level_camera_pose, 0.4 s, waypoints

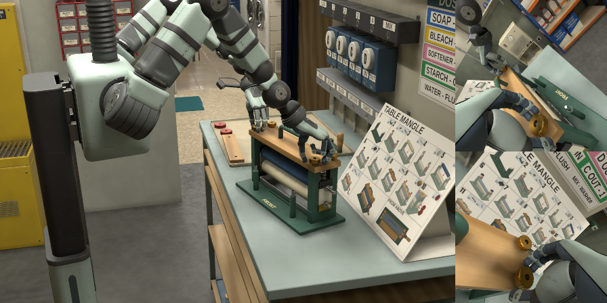R 205 546 1281, 0 100 0, 99 0 -11, 36, tips 12 15 104, 20 63 105, 5 64 105, -8 34 56. L 69 547 1548, 4 100 -3, -38 4 92, 36, tips 13 -15 105, 20 -64 106, 5 -64 105, -9 -34 55. Base. Camera 1605, -1 38 93, 100 3 0
R551637570500600500599500489036t500500500i500500500m500500500r500500500 L517637637504600497462504592036t500500500i500500500m500500500r500500500 B500500500

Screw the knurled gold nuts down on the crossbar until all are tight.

R551637570500600500599500489023t500506500i500493500m500493500 L517637637504600497462504592020t499491500i500511500m500508500
